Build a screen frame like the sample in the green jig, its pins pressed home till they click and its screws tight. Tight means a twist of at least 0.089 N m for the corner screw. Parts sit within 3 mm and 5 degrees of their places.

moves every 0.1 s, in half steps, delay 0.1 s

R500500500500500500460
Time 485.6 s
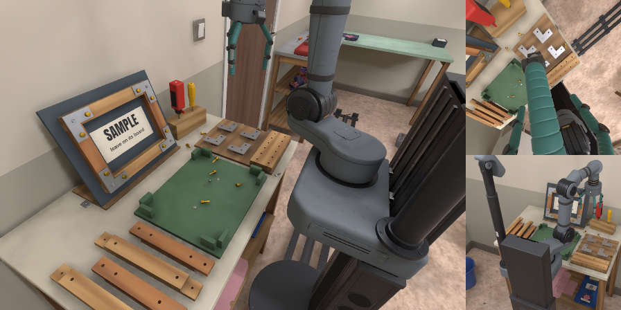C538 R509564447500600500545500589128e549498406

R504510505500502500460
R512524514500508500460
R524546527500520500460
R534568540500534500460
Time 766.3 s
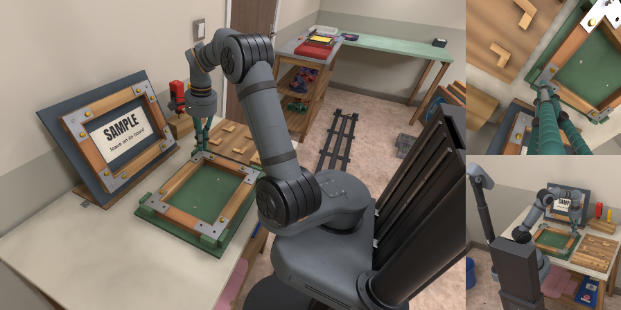C538 R477627426499600500579501439008e506536377

R500516500
R500512500
hold
R499502498
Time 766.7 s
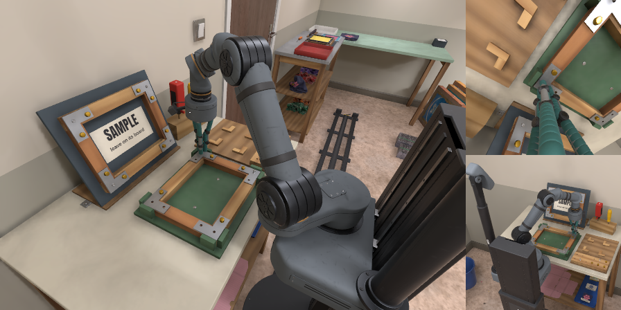C538 R477631426499600500579500439008e505538378

hold
hold
R500498500500500500510
hold
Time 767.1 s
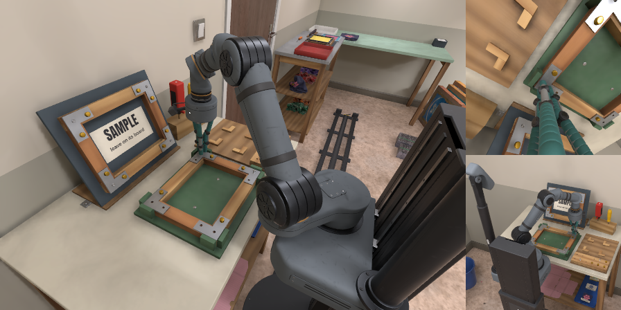C538 R477631426499600500580500439008e505538378

R500500500
hold
R501498502
R507484501
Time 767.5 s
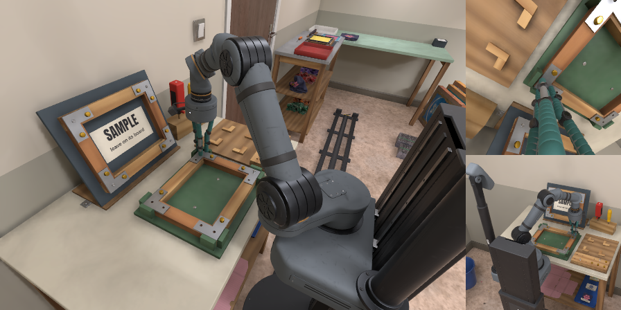C538 R477631426499600500580500439018e505538378

R519470505
R552470515
R584480524500500500503
R602490527
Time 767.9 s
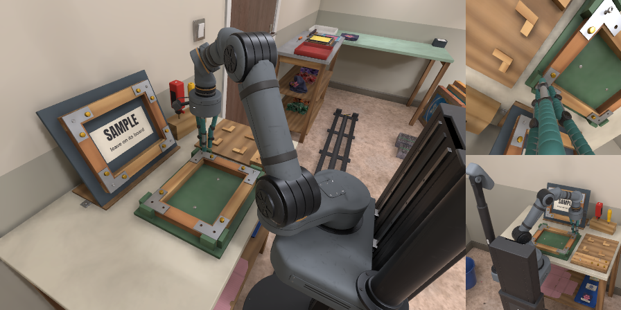C538 R483626427499600500579501439018e509535377

R605494528
R605498528
R606500530
R607500529
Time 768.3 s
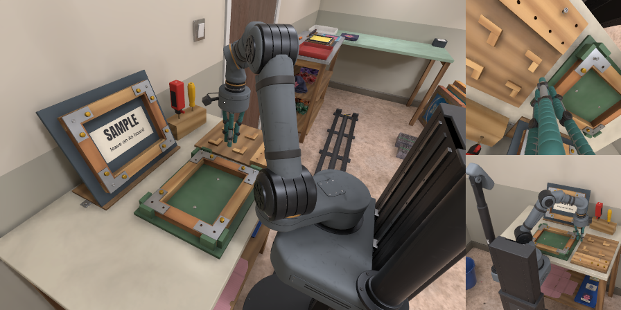C538 R505625433499600501580501439021e519531379

R607498529
R606498530
R606500530
R603504528e542512528
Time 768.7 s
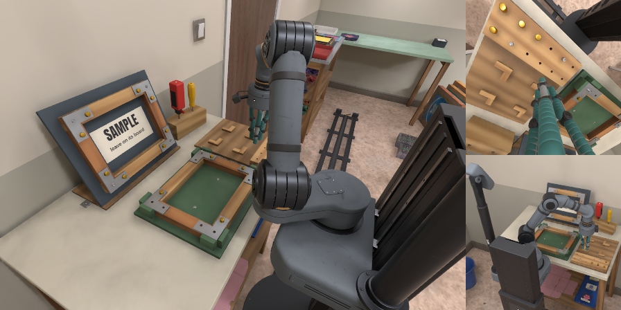C538 R529624440499600500580501439021e529530385

R593508526
R570514518
R547520513501500497500
R520520507
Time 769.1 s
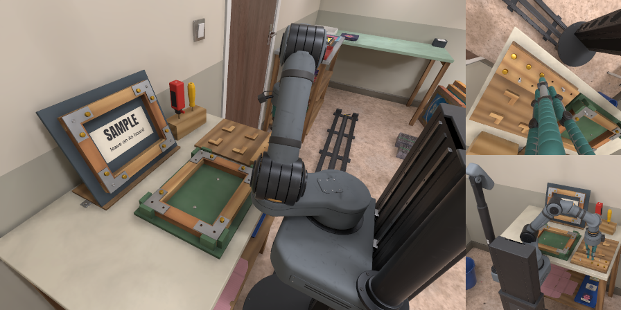C538 R549626445499600500580501439021e537533391

R504514500
R499508498
hold
R498502501
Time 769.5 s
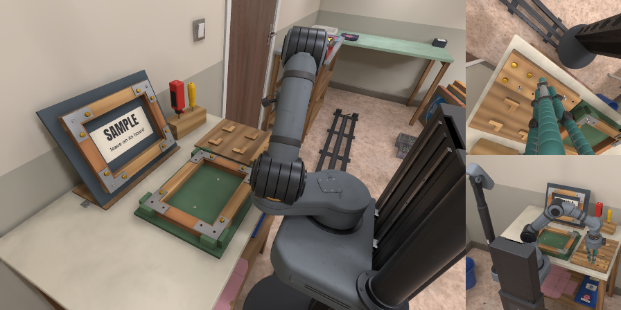C538 R552630446500600500580500439021e539534393

hold
hold
hold
R501508502
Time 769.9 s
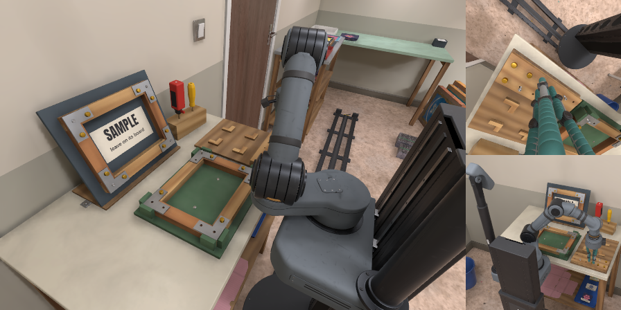C538 R552630446500600500580500439021e538534393

R499518503
R499520503
R498514501500500500479
R500508500
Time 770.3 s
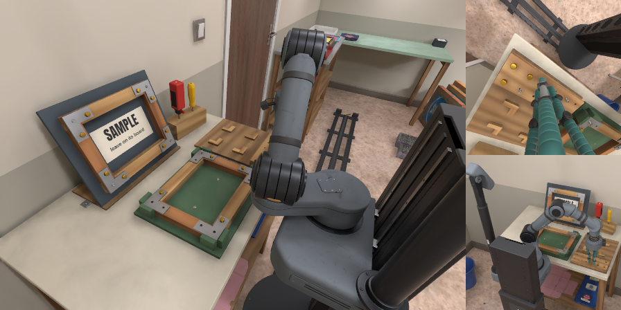C538 R552633447500600500580500440021e539536394

hold
R500502500
hold
hold
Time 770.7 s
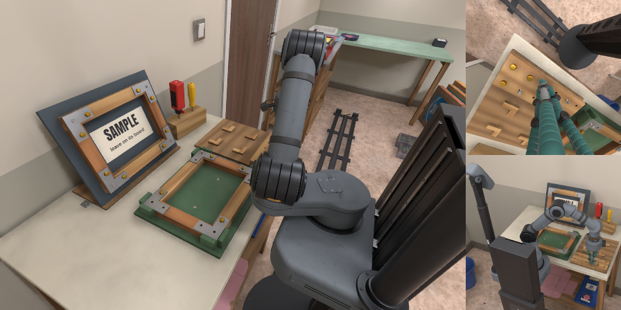C538 R552634447500600500580500440012e539536394

hold
hold
R500484500
R499466498
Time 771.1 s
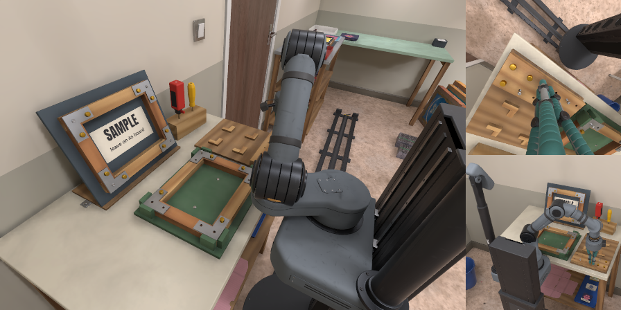C538 R552634447500600500580500440011e539536394

R492448486
R481444471
R466456445
R454474426
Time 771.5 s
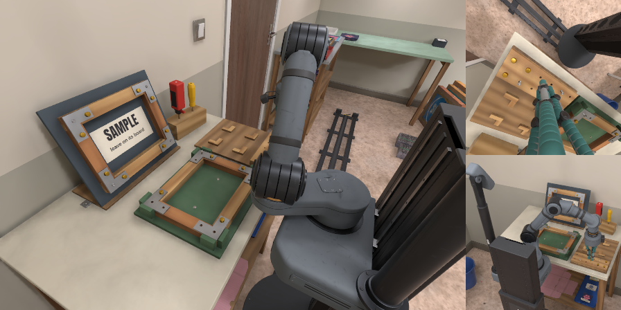C538 R550624443500600501580501440011e537531388

R447488416
R447496414
R447500414
R447500414
